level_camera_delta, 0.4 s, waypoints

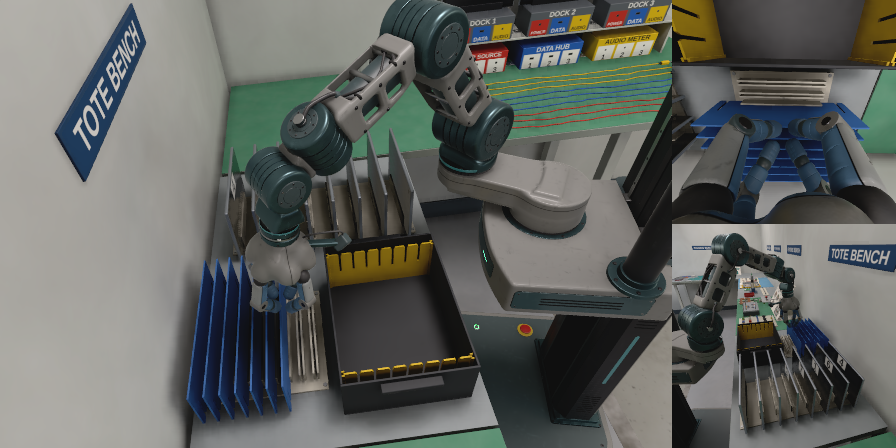R -138 647 474, -13 99 -2, -60 -9 -79, 14, tips 0 -17 157, 21 0 157, 0 16 156, -21 0 157. Base. Camera 795, -5 70 71, 100 7 0

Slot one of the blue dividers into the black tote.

R493539504500502501505t500498500i499500501m500503501r502500501
